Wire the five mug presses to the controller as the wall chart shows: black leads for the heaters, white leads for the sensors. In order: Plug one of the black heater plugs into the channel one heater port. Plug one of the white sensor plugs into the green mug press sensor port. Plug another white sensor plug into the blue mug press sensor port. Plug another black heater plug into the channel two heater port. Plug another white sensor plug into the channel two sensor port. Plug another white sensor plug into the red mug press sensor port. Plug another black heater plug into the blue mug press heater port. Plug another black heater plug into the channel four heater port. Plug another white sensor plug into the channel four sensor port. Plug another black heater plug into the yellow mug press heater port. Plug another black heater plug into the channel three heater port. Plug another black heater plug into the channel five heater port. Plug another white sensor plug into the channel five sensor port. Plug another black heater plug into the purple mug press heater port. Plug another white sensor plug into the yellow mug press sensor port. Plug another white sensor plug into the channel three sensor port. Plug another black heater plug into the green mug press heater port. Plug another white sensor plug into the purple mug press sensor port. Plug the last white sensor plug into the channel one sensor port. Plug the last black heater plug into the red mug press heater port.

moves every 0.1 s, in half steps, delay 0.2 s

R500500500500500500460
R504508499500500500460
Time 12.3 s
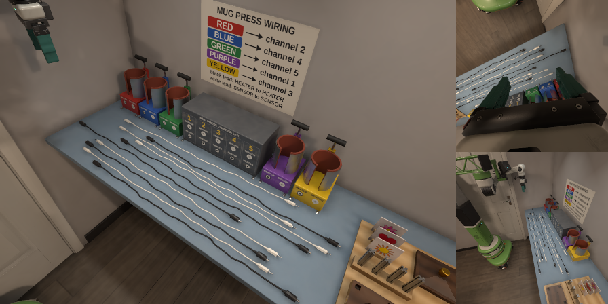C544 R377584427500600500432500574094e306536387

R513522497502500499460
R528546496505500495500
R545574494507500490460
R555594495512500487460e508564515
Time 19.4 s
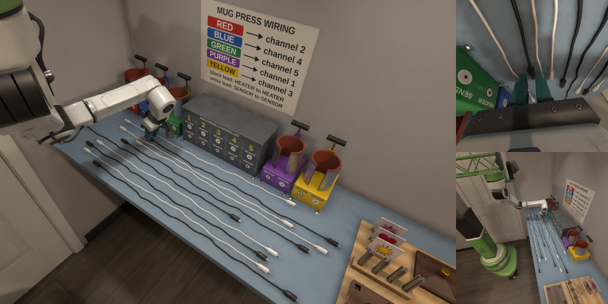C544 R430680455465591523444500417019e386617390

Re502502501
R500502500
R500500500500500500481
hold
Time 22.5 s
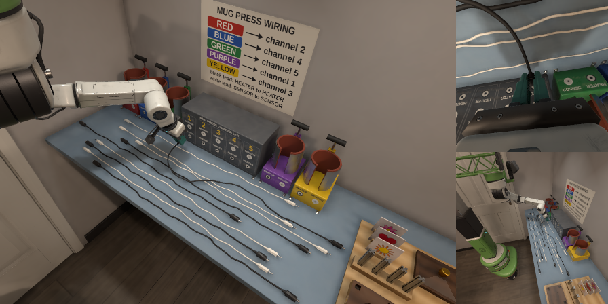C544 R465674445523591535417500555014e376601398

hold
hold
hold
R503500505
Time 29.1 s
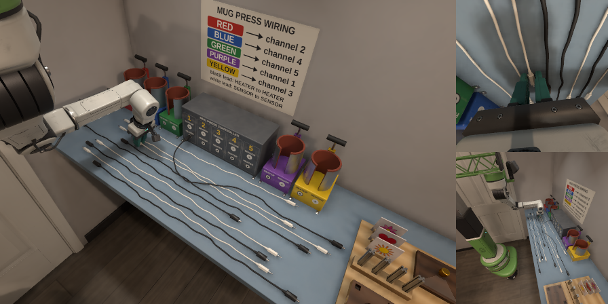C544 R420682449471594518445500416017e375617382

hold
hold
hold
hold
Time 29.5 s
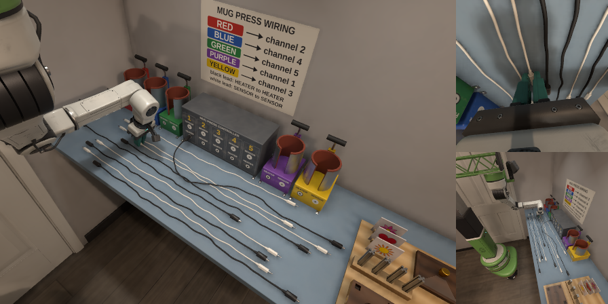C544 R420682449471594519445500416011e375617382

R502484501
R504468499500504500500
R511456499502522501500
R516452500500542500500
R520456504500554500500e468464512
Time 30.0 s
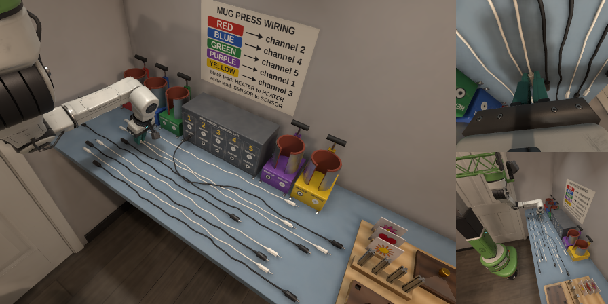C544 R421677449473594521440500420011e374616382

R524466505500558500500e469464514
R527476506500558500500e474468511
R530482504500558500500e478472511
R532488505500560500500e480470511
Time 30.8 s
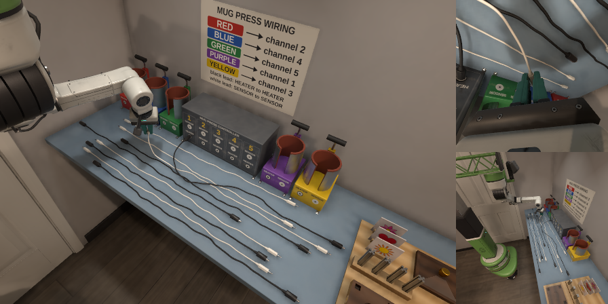C544 R433667451497594534400499494011e364603388

R538500505500558500500e498474520
R542506508500558500500e505474526
R542514512500556500500
R534528518500540500500
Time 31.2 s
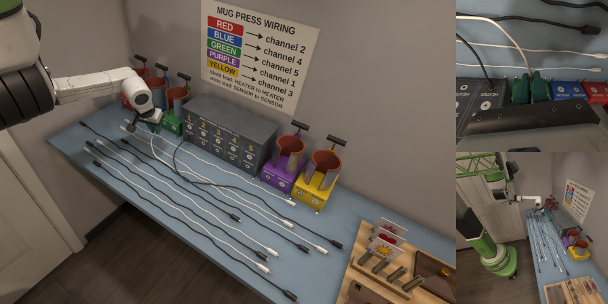C544 R441668452512594532407499537011e364597392

R525536522500522500500
R519526522501510498500
R515510521
R509502513
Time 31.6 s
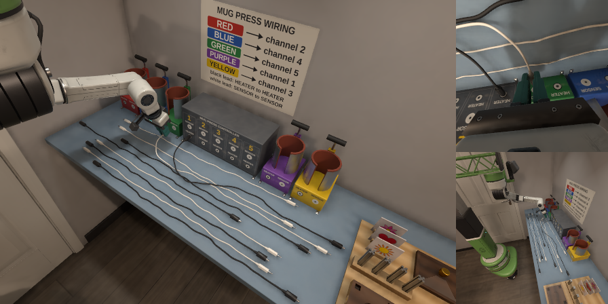C544 R447674456519594528417500555011e369598396

hold
hold
R500498500
hold
hold
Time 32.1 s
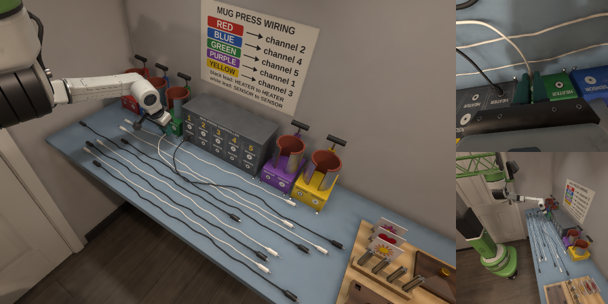C544 R449674458519594529417500556011e370598397

R501500504
R504500509
R507500512
R509498513
R511498513
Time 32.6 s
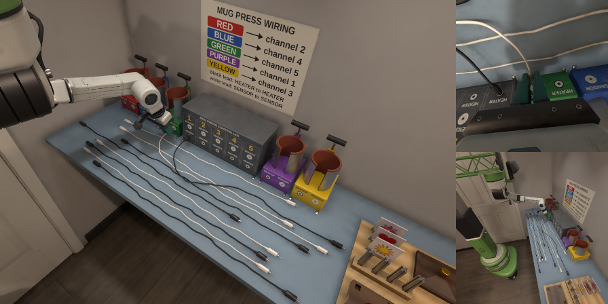C544 R449674460519594529417500555011e372598398

R512500516
R512500518
R512500518
R512500516
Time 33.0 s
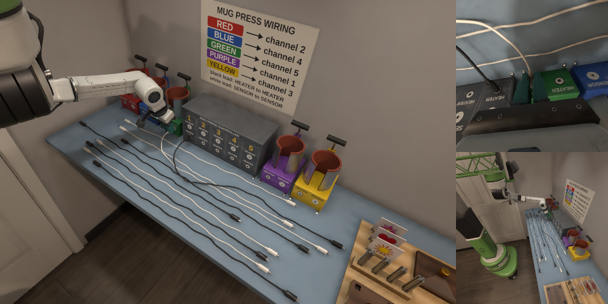C544 R451674462518594528417500555011e374598400

hold
hold
R503498503
R499498498e492496498
hold
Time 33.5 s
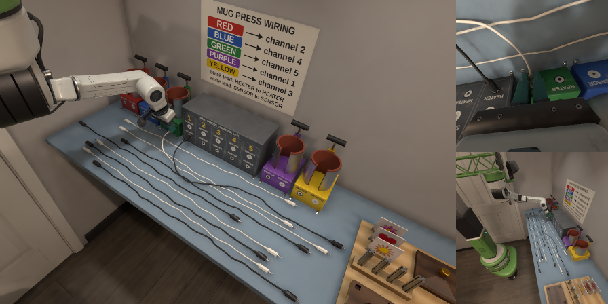C544 R451674463518594527417500555011e375598400

hold
R501498496500500500516
hold
hold
hold
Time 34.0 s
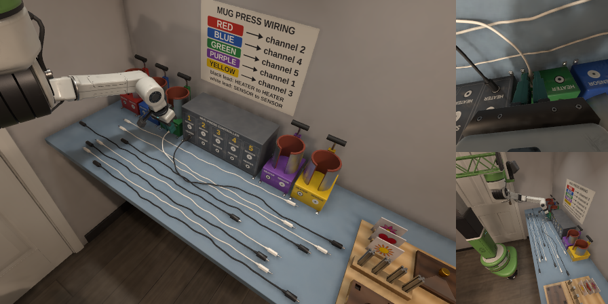C544 R451674463519594529417500555011e375597400

hold
R498500499
R498498499
R493490490
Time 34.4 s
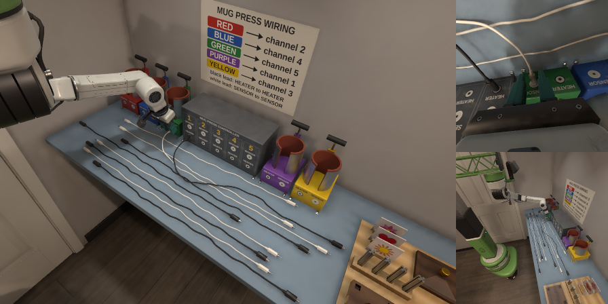C544 R451674462519594529417500555027e374598400

R485478479500496500492
R467464470500482500500
R451456467500464500500
R440462483500450500500
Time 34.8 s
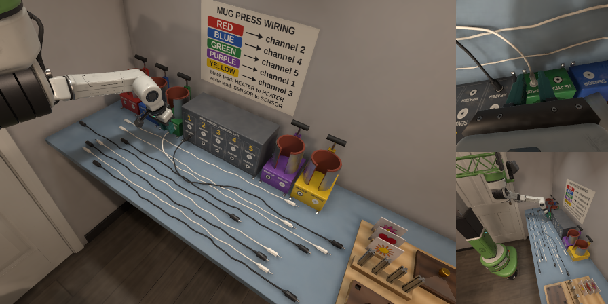C544 R448670458517594530414500551027e369596397

R437474501500442500500
R440484512500438500500e489504487
R444490515500438500500e498504493
R446492516499438502500
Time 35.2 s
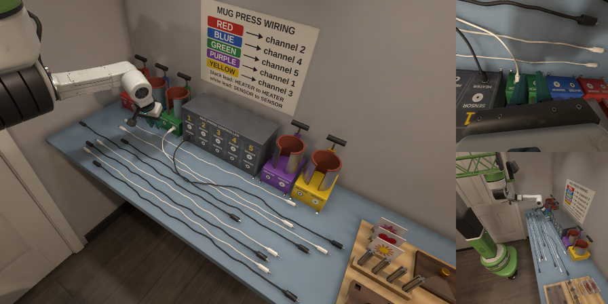C544 R435664457505594534401500512019e363597392

R446492516499438502500
R448492516500440500500
R446492514500440500500e506508502
R444492513500440500500e507504504
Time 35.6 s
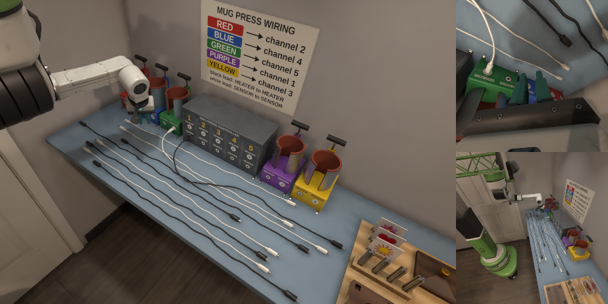C544 R423662461489594532405500467019e364600390

R442490515499440502500e507502504
R437490516500442500500e507502504
R437492518500446500500e503500503
R443504519500462500500e503500503
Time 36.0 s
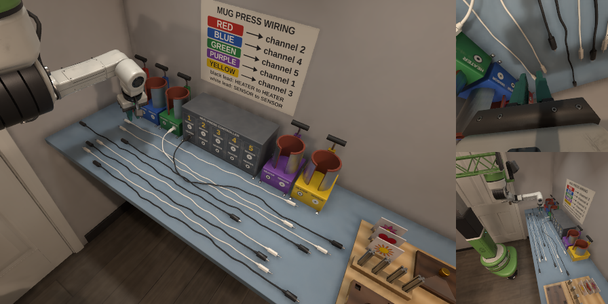C544 R411660464476594524429500430019e366600391

R455518520499478502500
R468526518
R482526514
R492516508
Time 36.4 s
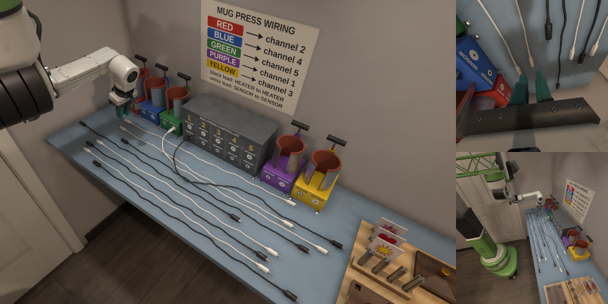C544 R401663468471594519444499417019e366601391

R497504503
hold
hold
hold
R498512501
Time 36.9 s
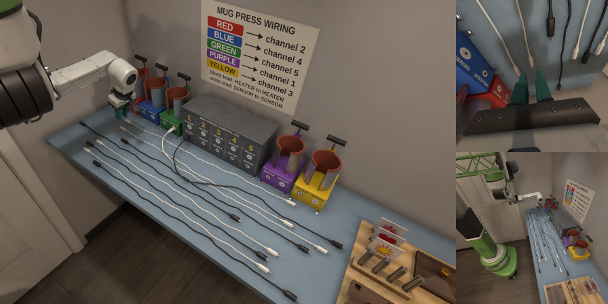C544 R399665469471594519444500417019e367601391

R495526503500498500500
R493544504
R490554506501498498500
R493556504e511516497
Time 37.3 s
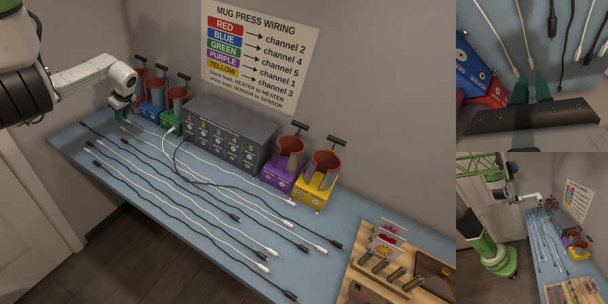C544 R398671470471594519445499417019e368603391

R498546501502500501500
R500532500
R500522500
R500510500
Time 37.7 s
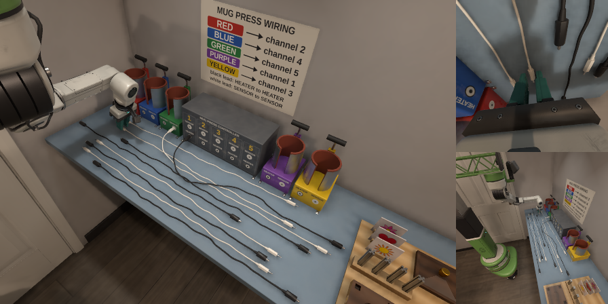C544 R397681470471594519445500417019e371607390

hold
hold
R498500499500500500481
hold
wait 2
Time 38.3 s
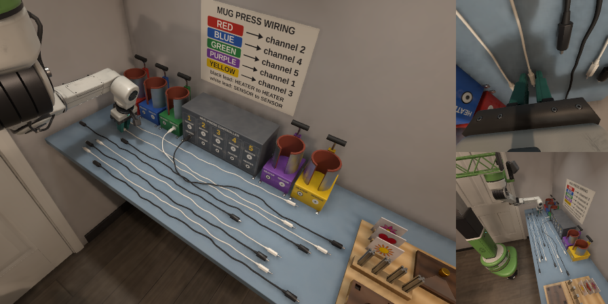C544 R397682470471594519445500417019e371607390

hold
hold
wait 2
R502480499
R505462497500506500500
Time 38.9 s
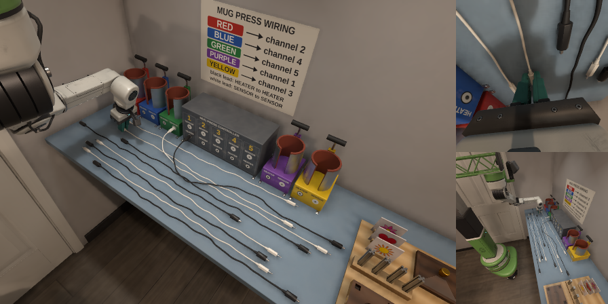C544 R397682470471594519445500417011e371607390

R509452498500528500500
R515454500500550500500e465474492
R520462502500562500500e463470492
R522470502498566499500
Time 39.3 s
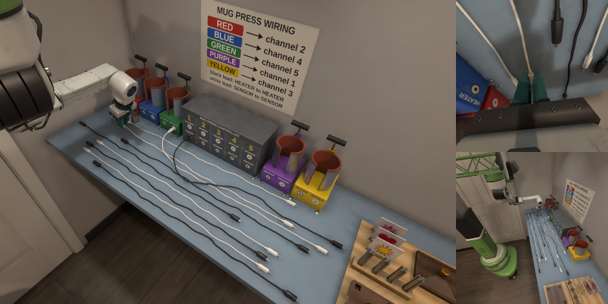C544 R399675470474594523434500425011e366604389

R527476501498566499500
R529480500500566500500
R532488499500566500500e479480494
R532492499500566500500e482480497
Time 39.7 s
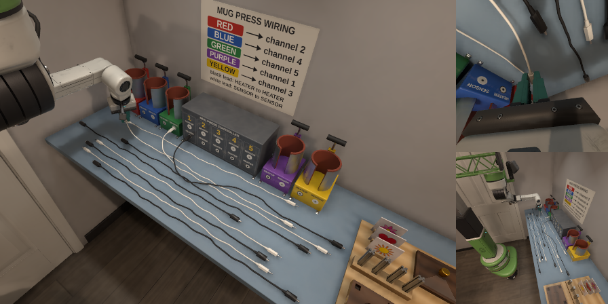C544 R404668470488594532407500465011e360599387

R535496500500566500500e489484501
R538498498501566498500e495488505
R540504499501566498500
R541510503500564500500
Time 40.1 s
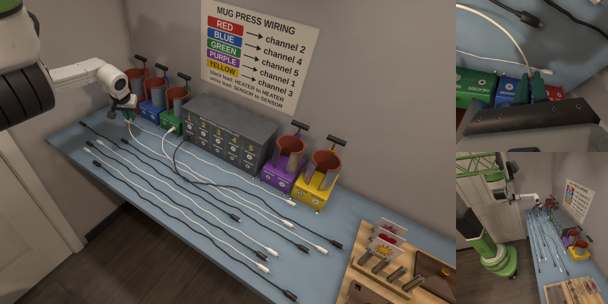C544 R411667470504594534401499513011e358595387

R538526511500550500500
R529538521500532500500
R525530524500516500500
R518512524
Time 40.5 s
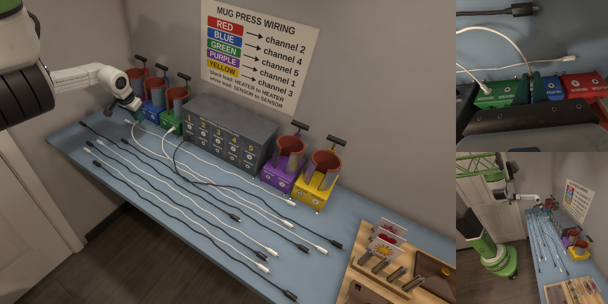C544 R419671472518594529414500551011e362597391

R510502515
R503500505
hold
hold
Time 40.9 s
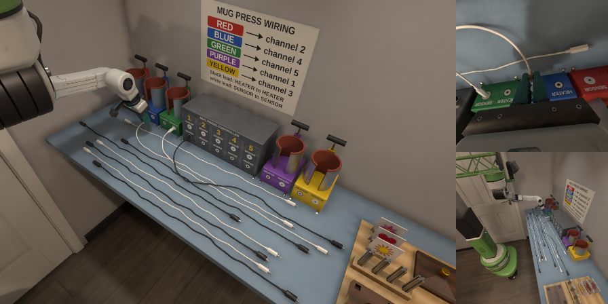C544 R422674476519594528416500555011e366597394

R503500503
R506500508
R507500512
R509498513
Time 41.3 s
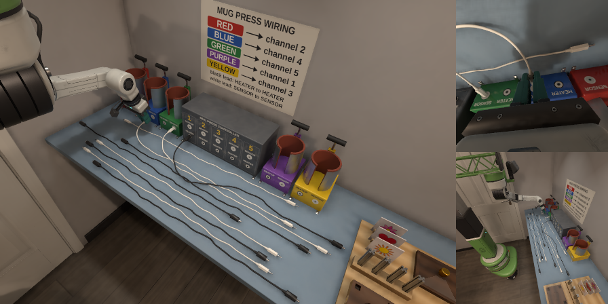C544 R423674477519594529416500555011e367597394

R509498513
R510500515
R512500518
R512500518
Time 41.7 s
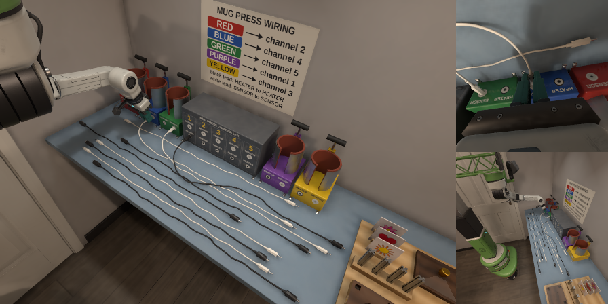C544 R425674479518594528416500555011e369597397

R510500515502500499500
R507500510e504496507
hold
hold
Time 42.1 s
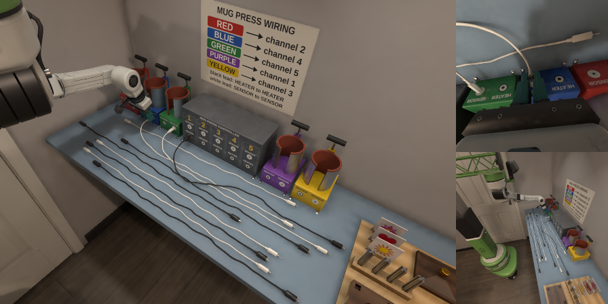C544 R425674480518595527417500555011e370596398

R501500502
R499500498
hold
hold
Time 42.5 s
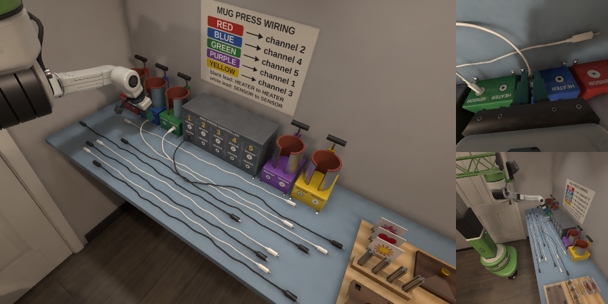C544 R425674480519594528417500555011e370596398

hold
hold
R499498496
hold
hold
R500498500500500500500
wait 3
R501498498500500500516
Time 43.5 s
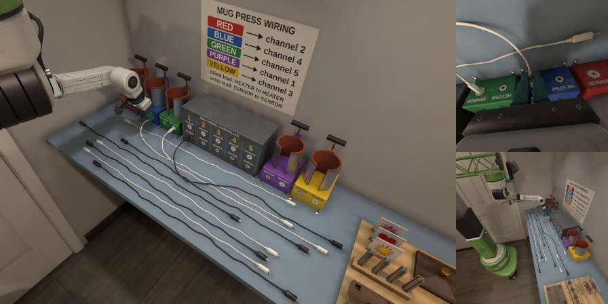C544 R425674480519594529416500555011e370597397

hold
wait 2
R498500499
hold
hold
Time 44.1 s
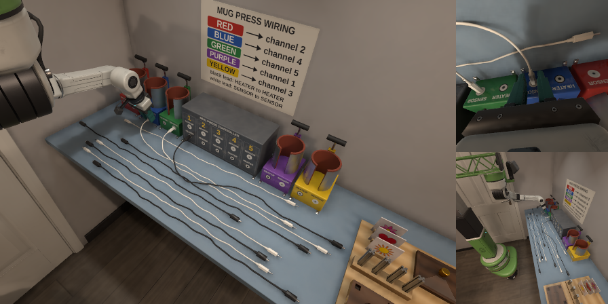C544 R425674480519594529416500555027e369597397

R493490490
R484478475500502500495
R484462452500506500500
R493452429500510500500
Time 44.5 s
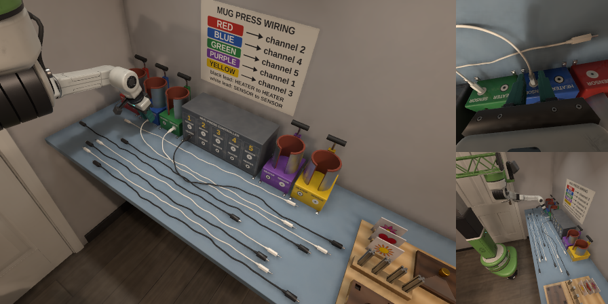C544 R424672478519594529417500555027e366596395

R523462411500516500500e453488462
R559482400501522498500e474498474
R583492399501526498500e492506485
R587494398500530500500e500508494
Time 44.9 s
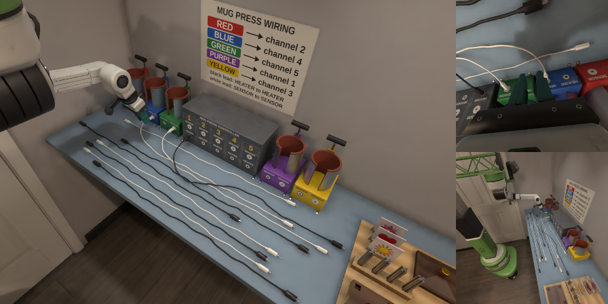C544 R429665460522594527423500564022e357594387

R588496396500534500500e506508500
R588496396499536498500e511510505
R587494398499538498500e518510511
R588496396501540498500e524510519
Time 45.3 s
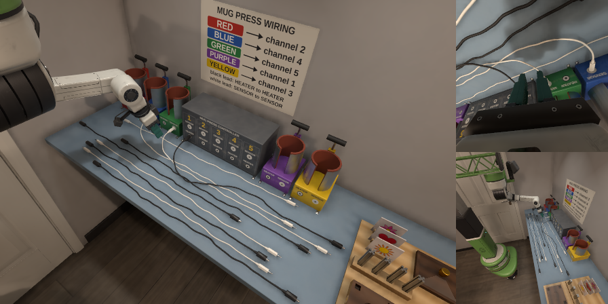C544 R447664438529593522441499581022e358596387

R588494396501542498500
R588494396501542498500
R585494397501542498500
R586496395499544498500
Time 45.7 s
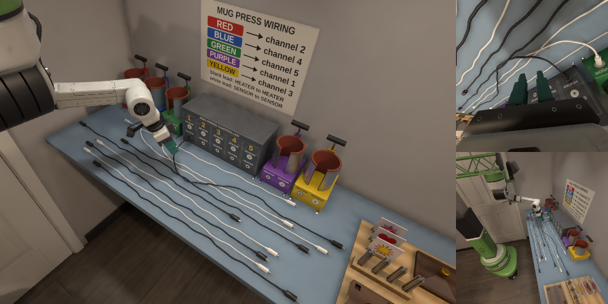C544 R466663416535593513468499595022e365599392

R586496395499544498500
R586496395499544496500
R584494395499542496500
R583494397499540498500
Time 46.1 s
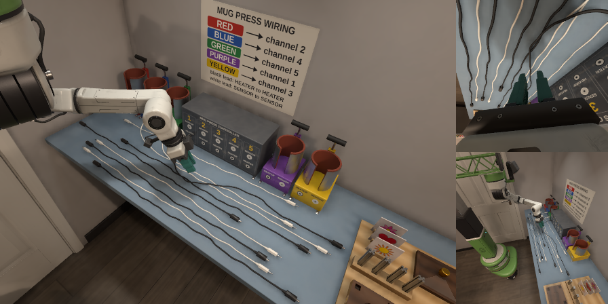C544 R484662394539592500500500600022e379603400

R583494397501540498500
R583494397501538498500
R583494397499534498500
R583494397499532498500
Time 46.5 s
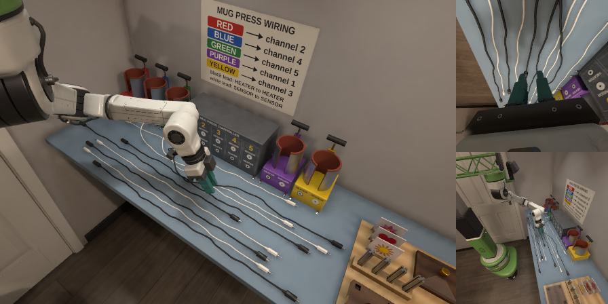C544 R502661372539592489529500596022e401608405

R581494396499530498500e624514494
R581496398499526498500
R571496410499520498500
R557498429501514498500
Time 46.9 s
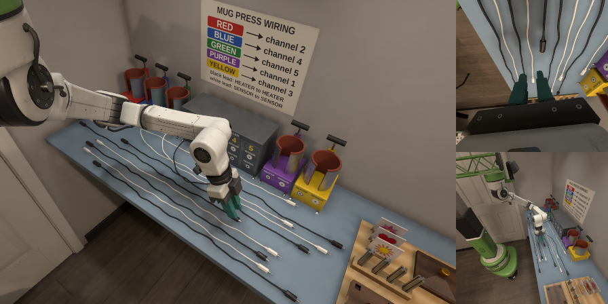C544 R520660350536591479549500587022e428611404

R545506450501508498500
R535516466
R525522476
R520526481
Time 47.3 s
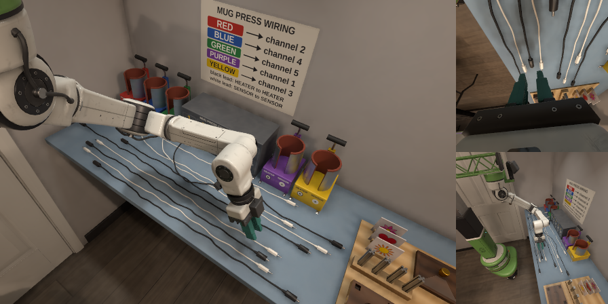C544 R530661338535591477555500583022e442613399

R513518489500502500500
R505506495
hold
hold
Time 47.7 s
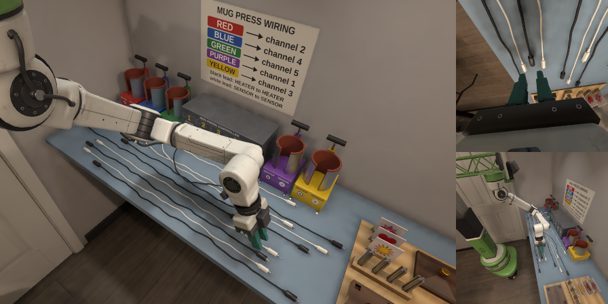C544 R533665335535591476556500583022e445615396

hold
R499500502
R501500502
hold
R499498502
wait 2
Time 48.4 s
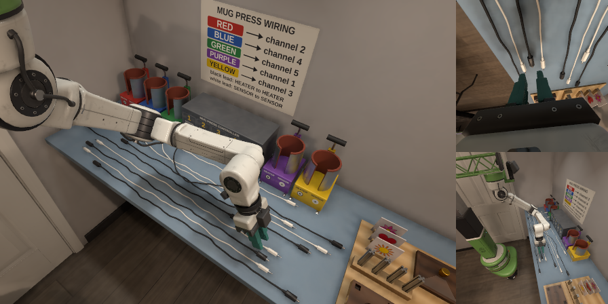C544 R534665335535591476556500583022e445615397

R503512497
R507526496
R512544493
R513556491e507514483
